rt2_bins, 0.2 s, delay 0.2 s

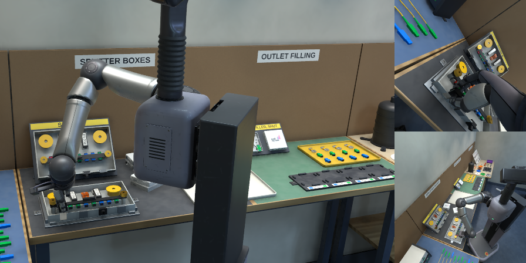R 400 -64 62, -8 -9 -99, 63 -78 2, 14, tips 12 26 104, 20 52 106, 5 52 105, -9 36 47. Base. Camera -369 1147 857, 27 -90 -36, -95 -31 6

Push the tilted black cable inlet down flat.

0 128 128 126 128 128 128 255 128 128 128 128 128 128 128 128 128 128 128 128 128 128 128
